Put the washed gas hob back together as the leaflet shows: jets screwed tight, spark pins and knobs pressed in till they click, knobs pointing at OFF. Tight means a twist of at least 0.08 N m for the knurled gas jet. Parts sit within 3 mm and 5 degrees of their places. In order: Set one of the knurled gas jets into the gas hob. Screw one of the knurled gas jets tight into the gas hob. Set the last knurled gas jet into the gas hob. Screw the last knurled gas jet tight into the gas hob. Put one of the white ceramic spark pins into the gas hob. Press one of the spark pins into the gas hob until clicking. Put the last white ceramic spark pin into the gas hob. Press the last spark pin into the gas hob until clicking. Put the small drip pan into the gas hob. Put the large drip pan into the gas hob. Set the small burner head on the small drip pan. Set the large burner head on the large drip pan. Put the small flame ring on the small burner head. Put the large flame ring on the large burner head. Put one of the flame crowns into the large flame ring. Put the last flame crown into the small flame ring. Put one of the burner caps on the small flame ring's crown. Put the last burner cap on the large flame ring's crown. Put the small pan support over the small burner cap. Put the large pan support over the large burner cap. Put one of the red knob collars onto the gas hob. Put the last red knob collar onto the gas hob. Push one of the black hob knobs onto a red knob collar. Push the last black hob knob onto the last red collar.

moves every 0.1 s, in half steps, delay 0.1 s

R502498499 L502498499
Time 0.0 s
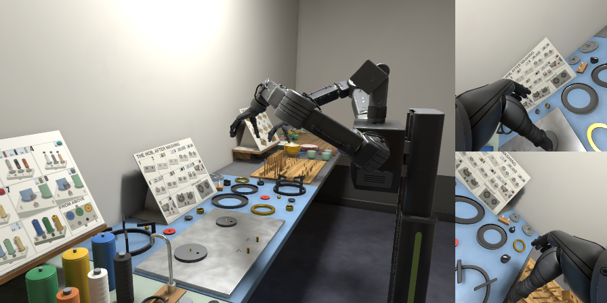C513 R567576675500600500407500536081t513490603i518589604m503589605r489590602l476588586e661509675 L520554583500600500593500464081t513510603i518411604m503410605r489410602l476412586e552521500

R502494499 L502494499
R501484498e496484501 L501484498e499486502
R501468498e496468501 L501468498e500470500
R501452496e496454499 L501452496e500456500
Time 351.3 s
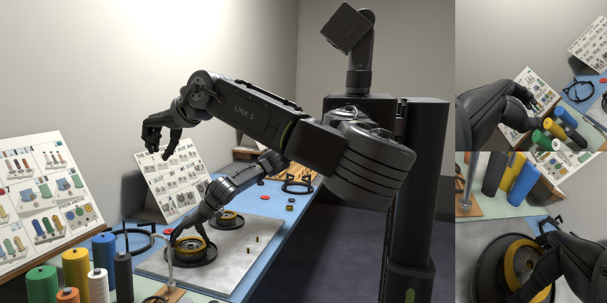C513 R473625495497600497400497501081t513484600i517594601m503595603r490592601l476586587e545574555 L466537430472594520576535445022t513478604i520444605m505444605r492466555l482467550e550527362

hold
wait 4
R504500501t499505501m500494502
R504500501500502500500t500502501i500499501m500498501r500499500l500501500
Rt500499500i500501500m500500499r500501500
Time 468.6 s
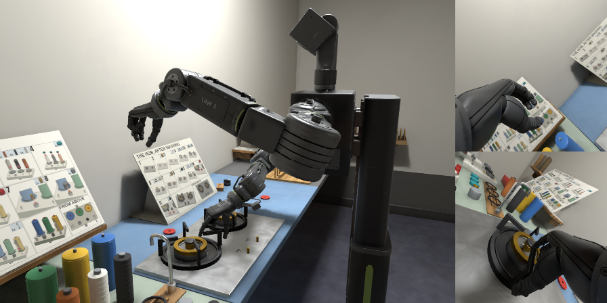C513 R490620502476597491409474467049t513497605i513581606m505537562r492534555l482533550e541581588 L451535458472594520576535445022t513478604i520444605m505444605r492466555l482467550e535526390

Rl500501501
hold
R502496501
R502484501
R502468501
R504450501
R504438501
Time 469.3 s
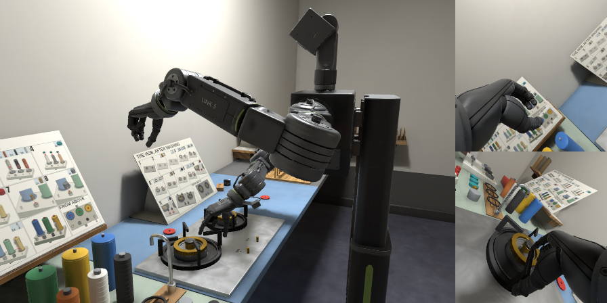C513 R490617502476597491409474467049t513497605i513581606m505537562r492534556l482533550e540580589 L451535458472594520576535445022t513478604i520444605m505444605r492466555l482467550e535526390

R504440501e479478502
R502452501
R502470501
hold
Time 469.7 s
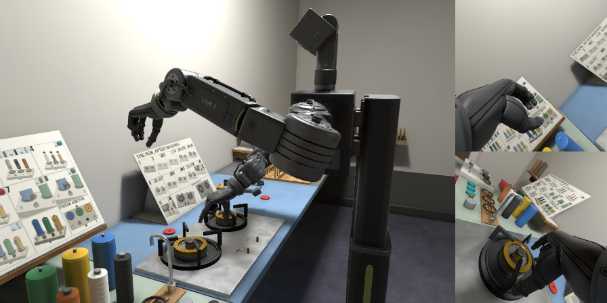C513 R490607502476597491409474467049t513497605i513581606m505537562r492534556l482533550e537576589 L451535458472594520576535445022t513478604i520444605m505444605r492466555l482467550e535526390

hold
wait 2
Ri500501500m500500503
Rt499498500i503504500m499502517
Rt500495499i505507499m499520535
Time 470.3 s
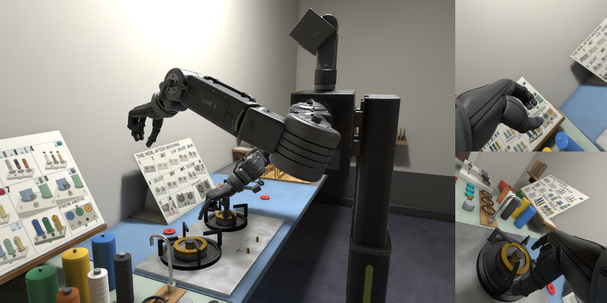C513 R490606502476597491409474467049t513497605i513581606m505536564r492534556l482533550e536576589 L451535458472594520576535445022t513478604i520444605m505444605r492466555l482467550e535526390

Rt500493499i506507499m500540538
Rm501550525
Rm501531508
Rm501518500
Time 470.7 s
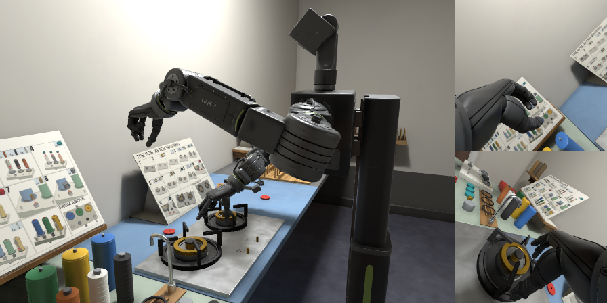C513 R490606502476597491409474467081t513490603i519588605m505579606r492534556l482533550e536576589 L451535458472594520576535445022t513478604i520444605m505444605r492466555l482467550e535526390

hold
hold
hold
hold
R488488515502494499500t500506501i501498500m500497500
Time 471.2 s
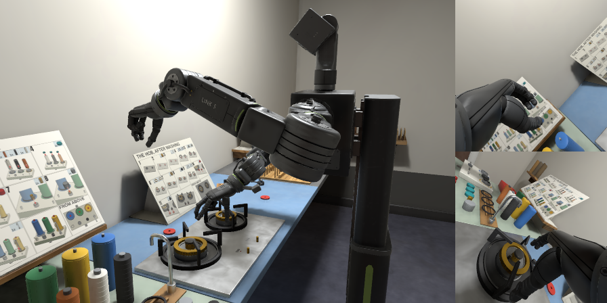C513 R490606502476597491409474467081t513490603i519588605m506589605r492534556l482533550e536576589 L451535458472594520576535445022t513478604i520444605m505444605r492466555l482467550e535526390

R468476533503488495500t500512501i501492500m500492500
R439472556505478491500t500515501i500489500m500488500
R419474576508472488500i500491499m500488500e476420564
R406480588508468486500i500497500m500495500e476408564
